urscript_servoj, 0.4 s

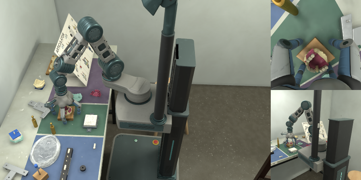R joints 19 -57 14 131 0 36 120, 448 122 18, 0 0 -100, 14 -99 0, 114, tips 0 -66 158, 66 0 157, 0 66 157, -66 0 157. Torso joints 584. Base. Camera -15 1115 1221, 6 -71 -70, -100 -10 2
servoj([0.3375, -0.9912, 0.2393, 2.2850, 0.0001, 0.6221, 2.0890])
rq_move(74)
set_thumb([0.000, -0.066, 0.158])
set_index([0.066, 0.000, 0.157])
set_middle([0.000, 0.066, 0.157])
set_ring([-0.066, 0.000, 0.157])
set_torso([0.584])
set_base([0.000, 0.000, 0.0000])

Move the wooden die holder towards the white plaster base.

servoj([0.3374, -0.9916, 0.2385, 2.2853, 0.0008, 0.6221, 2.0894])
rq_move(98)
set_thumb([0.000, -0.058, 0.158])
set_index([0.058, 0.000, 0.157])
set_middle([0.000, 0.058, 0.157])
set_ring([-0.058, 0.000, 0.157])
set_base([0.000, 0.000, 0.0006])
